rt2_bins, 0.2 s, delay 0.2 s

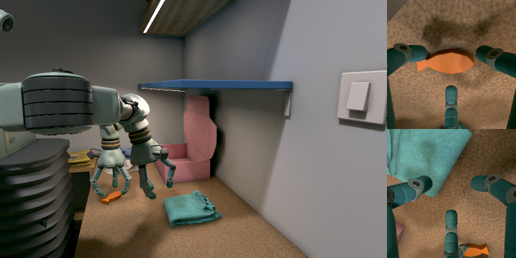R 516 -163 92, 27 0 -96, -96 -3 -27, 54, tips 0 -35 146, 31 18 146, -30 17 146. L 376 -5 31, 0 -1 -100, 7 100 -1, 66, tips 0 41 143, 36 -20 143, -36 -21 143. Base. Camera 463 -840 385, 23 96 -17, 97 -23 1

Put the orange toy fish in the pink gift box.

0 128 128 128 128 128 128 158 128 128 128 128 128 128 128 128 128 128 128 123 128 128 128 149 128 127 127 127 128 128 129 128 128 128 128 128
